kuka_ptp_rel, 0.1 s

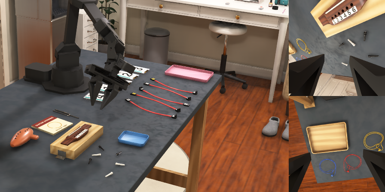R joints 1 -19 91 -2 109 6, 301 -473 1120, -2 -4 -100, 11 99 -4, 66. L joints 37 17 94 42 49 -19, 404 82 938, 3 -65 -76, 56 64 -53, 32. Camera 1023 -1129 1542, -33 86 -39, 92 38 6

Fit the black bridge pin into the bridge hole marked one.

L: PTP_REL {A1 1.44, A2 1.77, A3 -1.11, A4 -1.50, A5 -1.96, A6 -5.25}
